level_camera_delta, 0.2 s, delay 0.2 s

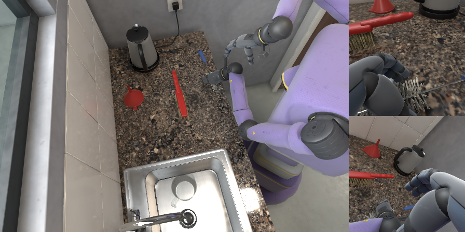R 208 719 606, 0 100 0, -83 0 55, 83, tips 17 -11 104, 26 92 107, 7 92 107. L 133 1020 737, 6 81 58, 92 -27 28, 75, tips 17 5 105, 26 -85 106, 7 -85 106. Camera 1971, -7 90 44, 100 7 0

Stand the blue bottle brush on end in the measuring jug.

R500500500 L501509504500500500501t500500500i500500500m500500500
